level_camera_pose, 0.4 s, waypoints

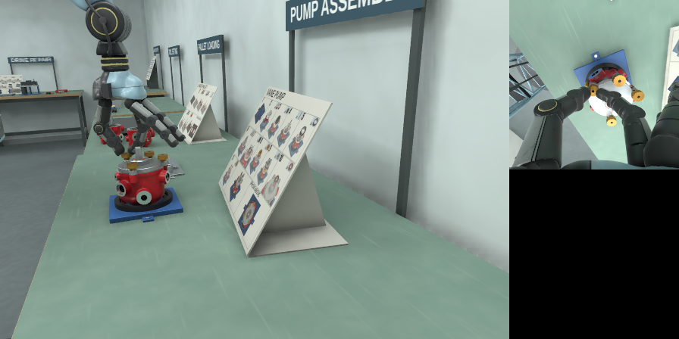R -315 195 888, 1 100 0, 100 -1 -8, 8, tips 0 -18 176, 30 126 155, 0 13 179, -30 126 155. Base. Camera 338, -1 28 96, 100 2 0
R421549472501600500600499492008t500500500i500500500m500500500r500500500 B500500500

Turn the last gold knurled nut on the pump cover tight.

R421550472501600501565500424008t500499501i500499500m500498500
